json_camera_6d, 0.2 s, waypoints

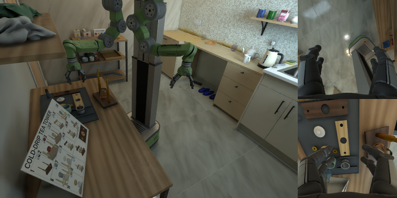R -537 -137 1205, -6 81 58, 90 -20 38, 73, tips 18 -45 146, 18 45 146, -18 44 146, -18 -44 147. L 230 -94 1135, -7 82 57, -100 -2 -8, 126, tips 18 74 147, 18 -74 147, -18 -74 147, -18 74 147. Base. Camera 791, 7 -82 -57
{"right": {"position": [-0.537, -0.137, 1.205], "rotation": [-0.422, -0.547, 0.723, 0.905, -0.203, 0.375], "gripper": 0.073, "thumb": [0.018, -0.045, 0.146], "index": [0.018, 0.045, 0.146], "middle": [-0.018, 0.044, 0.146], "ring": [-0.018, -0.044, 0.147]}, "left": {"position": [0.230, -0.094, 1.135], "rotation": [0.053, 0.574, -0.817, -0.996, -0.024, -0.081], "gripper": 0.126, "thumb": [0.018, 0.074, 0.147], "index": [0.018, -0.074, 0.147], "middle": [-0.018, -0.074, 0.147], "ring": [-0.018, 0.074, 0.147]}, "base": [0.000, 0.000, 0.000]}

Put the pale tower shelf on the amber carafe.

{"right": {"position": [-0.562, -0.108, 1.232], "rotation": [-0.477, -0.530, 0.701, 0.876, -0.221, 0.429], "gripper": 0.074, "thumb": [0.018, -0.044, 0.146], "index": [0.018, 0.045, 0.146], "middle": [-0.018, 0.045, 0.146], "ring": [-0.018, -0.045, 0.147]}, "left": {"position": [0.230, -0.094, 1.135], "rotation": [0.053, 0.574, -0.817, -0.996, -0.024, -0.081], "gripper": 0.126, "thumb": [0.018, 0.074, 0.147], "index": [0.018, -0.074, 0.147], "middle": [-0.018, -0.074, 0.147], "ring": [-0.018, 0.074, 0.147]}, "base": [0.000, 0.000, 0.000]}
